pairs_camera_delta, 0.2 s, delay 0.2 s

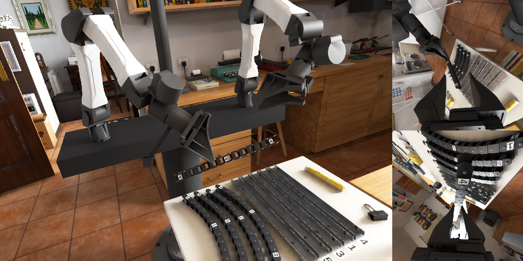R 34 73 582, 85 53 -1, -4 9 100, 14. L 180 -81 655, -57 82 -7, 42 36 83, 53. Camera 1206, -9 -90 -42

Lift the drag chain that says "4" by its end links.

R: position x=+12 y=-16 z=+12 rotation rx=-8.1 ry=-12.6 rz=-5.7 grip=-10 | L: position x=-5 y=+7 z=-19 rotation rx=-8.8 ry=+14.0 rz=+2.2 grip=-4
